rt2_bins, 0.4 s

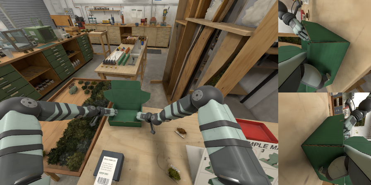R 532 -14 28, 54 -6 -84, 21 98 7, 4, tips 8 31 103, 17 46 103, 4 49 104, -10 52 102. L 561 216 33, 54 6 -84, -4 100 4, 5, tips 12 -34 100, 18 -51 103, 4 -53 103, -11 -56 102. Base. Head 0 43. Camera 133 3 665, 73 0 -68, 0 -100 0

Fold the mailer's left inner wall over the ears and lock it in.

0 128 128 128 128 128 128 255 128 128 128 128 128 128 128 128 128 128 128 128 128 128 128 128 129 127 255 126 133 132 128 126 129 128 127 128 128 132 127 128 128 128 128 128
